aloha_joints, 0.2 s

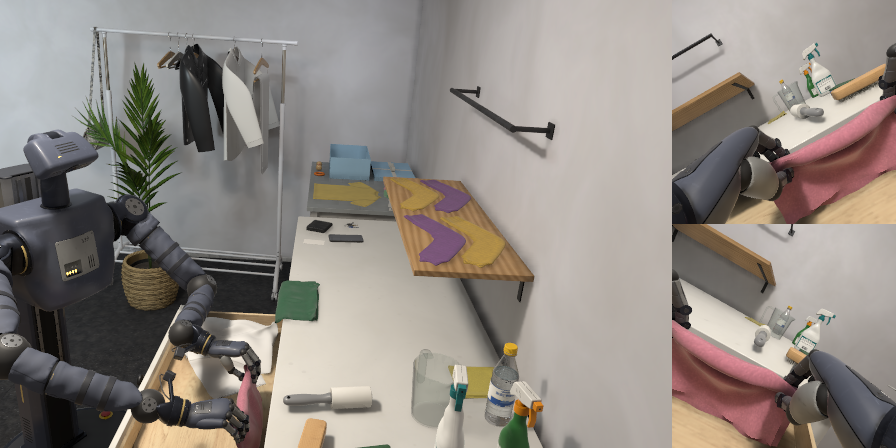R joints 74 29 -100 61 42 5 52, 748 -88 105, 39 44 -81, 73 39 56, 0, tips 16 43 122, 16 59 126, 4 56 124, -13 52 122, -27 53 109. L joints 44 17 -65 91 -24 -83 91, 655 83 104, 58 8 -81, -73 -39 -56, 0, tips 18 -44 122, 24 -59 126, 4 -57 125, -12 -53 122, -27 -54 109. Torso joints 579. Base. Camera 1414 -963 1042, -42 84 -35, 88 47 6
[0.773, 0.298, -1.139, 1.591, -0.424, -1.444, 1.584, 0.00, 0.018, -0.044, 0.122, 0.024, -0.059, 0.126, 0.004, -0.057, 0.125, -0.012, -0.053, 0.122, -0.027, -0.054, 0.109, 1.295, 0.514, -1.740, 1.072, 0.731, 0.093, 0.914, 0.00, 0.016, 0.043, 0.122, 0.016, 0.059, 0.126, 0.004, 0.056, 0.124, -0.013, 0.052, 0.122, -0.027, 0.053, 0.109, 0.579, 0.000, 0.000, 0.000]

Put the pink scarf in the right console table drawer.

[0.748, 0.292, -1.161, 1.611, -0.451, -1.471, 1.601, 0.00, 0.020, -0.069, 0.108, 0.020, -0.039, 0.117, 0.005, -0.048, 0.120, -0.013, -0.053, 0.122, -0.027, -0.054, 0.109, 1.237, 0.562, -1.667, 1.135, 0.712, 0.069, 0.864, 0.00, 0.019, 0.070, 0.108, 0.020, 0.036, 0.117, 0.004, 0.049, 0.121, -0.012, 0.051, 0.121, -0.027, 0.054, 0.109, 0.579, 0.000, 0.000, 0.000]
